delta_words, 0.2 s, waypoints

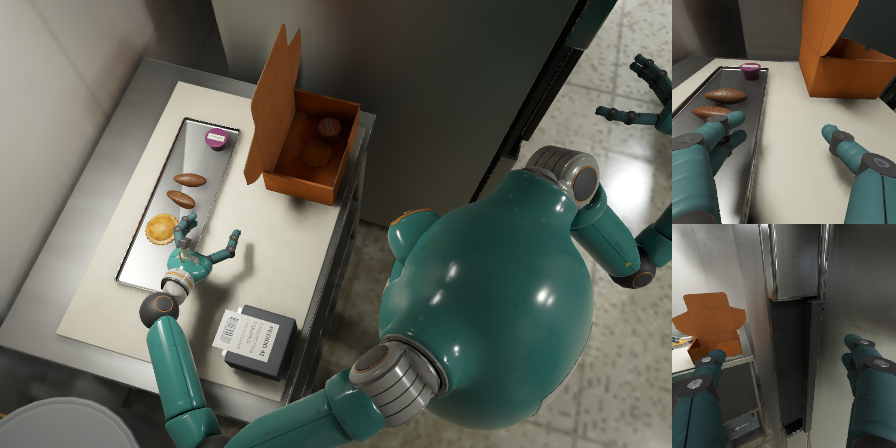R 574 898 674, -77 7 63, 63 0 77, 126, tips 0 -75 146, 12 74 147, -12 74 147. L -256 1119 461, 28 38 88, 95 -1 -30, 84, tips 0 51 145, 12 -50 147, -12 -50 147. Base. Camera 1186, 1 92 39, 100 -1 0

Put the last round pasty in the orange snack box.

R right 0 tipaway 0t500500500 L left 47 down 3 near 1 tipaway 3 ccw 7 tipleft 1 open 1t500500500i500500500m500500500 B500500500
